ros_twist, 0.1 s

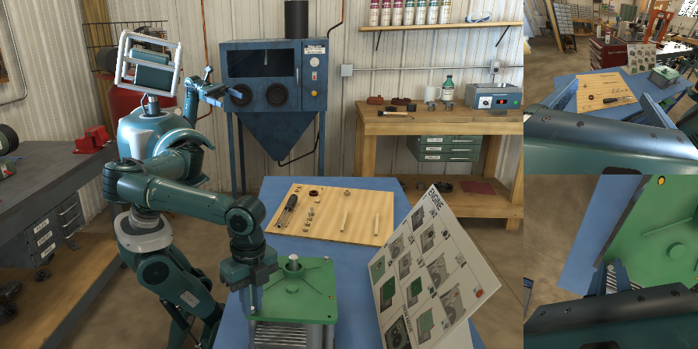R 12 -698 137, 0 -1 -100, 99 14 0, 16. L 366 146 390, 41 -88 -24, -91 -39 -12, 110. Base. Camera -262 -1282 682, 44 82 -37, 88 -48 -4

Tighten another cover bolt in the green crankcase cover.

right_twist: {linear: {x: 0.000, y: 0.000, z: 0.000}, angular: {x: 0.00, y: 0.00, z: 0.00}}
right_gripper: {position: 0.000}
left_twist: {linear: {x: 0.000, y: 0.000, z: 0.000}, angular: {x: 0.00, y: 0.00, z: 0.00}}
left_gripper: {position: 0.110}
cmd_vel: {linear: {x: 0.000, y: 0.000}, angular: {z: 0.00}}
